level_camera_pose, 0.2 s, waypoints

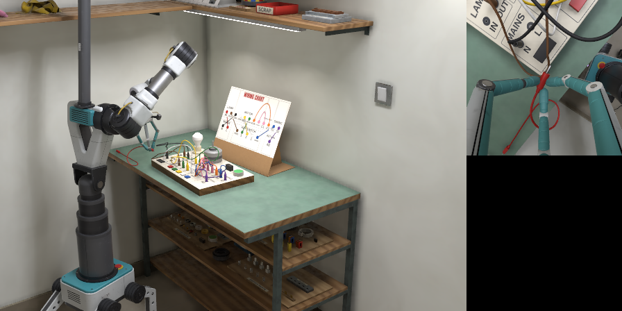R -413 1017 2919, 11 99 9, -76 14 -63, 10, tips 0 -14 199, 8 5 199, -10 5 199. Base. Camera 1935, 0 34 94, 100 0 0
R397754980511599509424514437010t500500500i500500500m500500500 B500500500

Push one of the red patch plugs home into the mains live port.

R405759967511599508419514444000t500508498i499495499m504495498
